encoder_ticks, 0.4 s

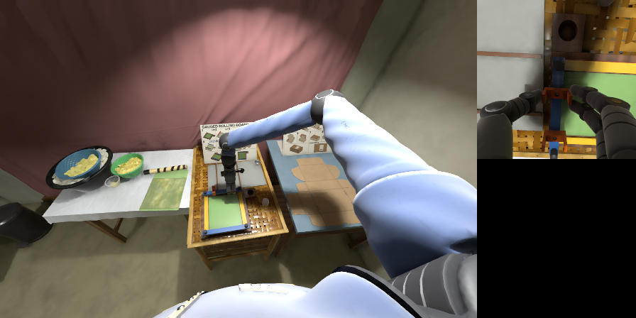R joints 85 21 -117 95 -62 -8 -16, 715 -55 89, 0 0 -100, -100 2 0, 46, tips 0 -35 177, 15 33 178, -15 33 178. Torso joints 872. Base. Camera 139 -17 935, 69 -11 -72, -16 -99 0
3012,2292,714,3132,1348,1957,1869,46,0,-35,177,15,33,178,-15,33,178,872,0,0,2048

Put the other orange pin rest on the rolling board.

3012,2293,714,3133,1349,1956,1869,56,0,-41,177,15,39,178,-15,39,178,872,0,0,2048
